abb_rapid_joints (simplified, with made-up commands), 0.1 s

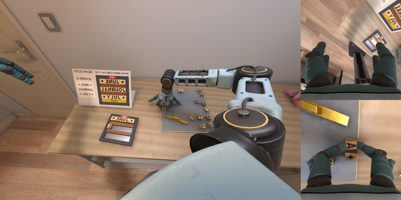R joints 57 78 -78 108 77 -73 -19, 410 -371 34, 0 0 -100, 63 77 0, 21, tips 19 -18 131, 19 20 132, -19 94 114, -19 -94 114. L joints 128 18 -122 55 -51 97 -61, 564 169 381, 0 0 -100, 0 -100 0, 112, tips 19 66 131, 19 -66 131, -19 -66 131, -19 66 131. Torso joints 705. Base. Head -36 50. Camera 116 -47 601, 52 -38 -77, -59 -81 0
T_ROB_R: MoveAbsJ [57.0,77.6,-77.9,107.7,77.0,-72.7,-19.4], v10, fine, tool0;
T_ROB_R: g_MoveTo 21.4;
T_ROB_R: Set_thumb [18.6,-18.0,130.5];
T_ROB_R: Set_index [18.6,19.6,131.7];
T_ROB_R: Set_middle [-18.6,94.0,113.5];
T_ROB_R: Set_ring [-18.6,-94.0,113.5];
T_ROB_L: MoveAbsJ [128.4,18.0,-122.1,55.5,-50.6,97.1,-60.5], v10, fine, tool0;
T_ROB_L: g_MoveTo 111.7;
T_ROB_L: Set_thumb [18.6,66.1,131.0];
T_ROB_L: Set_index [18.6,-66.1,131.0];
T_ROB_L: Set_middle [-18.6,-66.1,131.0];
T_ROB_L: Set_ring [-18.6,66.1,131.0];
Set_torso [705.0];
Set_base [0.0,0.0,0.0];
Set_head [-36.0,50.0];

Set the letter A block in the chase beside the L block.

T_ROB_R: g_MoveTo 6.7;
T_ROB_R: Set_thumb [18.6,-12.4,128.5];
T_ROB_R: Set_index [18.6,9.8,128.8];
T_ROB_R: Set_middle [-18.6,94.2,113.3];
T_ROB_R: Set_ring [-18.6,-94.2,113.3];
Set_base [0.0,-0.1,0.0];
